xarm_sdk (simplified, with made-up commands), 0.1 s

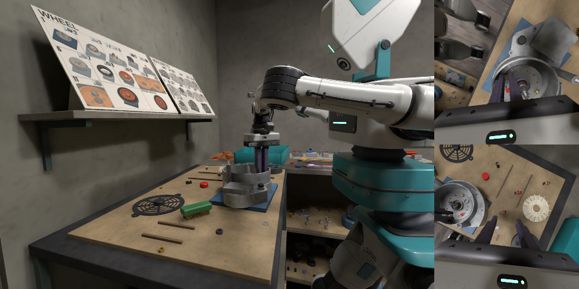R 428 -321 1063, 37 5 -93, 14 -99 0, 54. L 389 -83 937, 1 0 -100, 90 44 1, 12. Base. Camera 413 709 1153, 18 -98 -11, -98 -18 -3
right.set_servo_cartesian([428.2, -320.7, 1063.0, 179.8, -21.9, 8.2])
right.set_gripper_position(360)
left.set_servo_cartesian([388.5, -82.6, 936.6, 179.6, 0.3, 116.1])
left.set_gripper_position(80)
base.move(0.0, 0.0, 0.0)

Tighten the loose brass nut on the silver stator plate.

right.set_servo_cartesian([428.4, -320.9, 1062.8, 179.9, -21.9, 8.2])
left.set_servo_cartesian([389.0, -83.4, 935.8, 179.6, 0.3, 89.3])
left.set_gripper_position(0)
base.move(0.0, -0.1, 0.0)
